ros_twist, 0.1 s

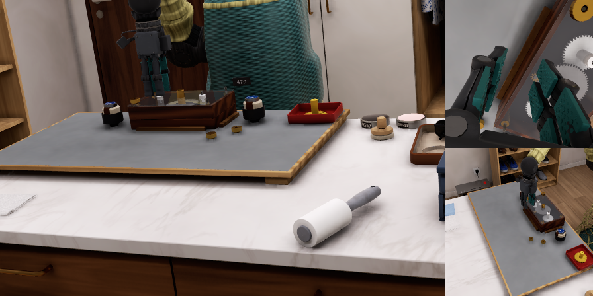R 778 -72 151, 1 -1 -100, -100 -2 -1, 39. Camera 2530 615 540, -91 -28 -29, -25 96 -13

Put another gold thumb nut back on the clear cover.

twist: {linear: {x: 0.083, y: 0.174, z: -0.026}, angular: {x: -0.02, y: 0.00, z: 1.95}}
gripper: {position: 0.039}
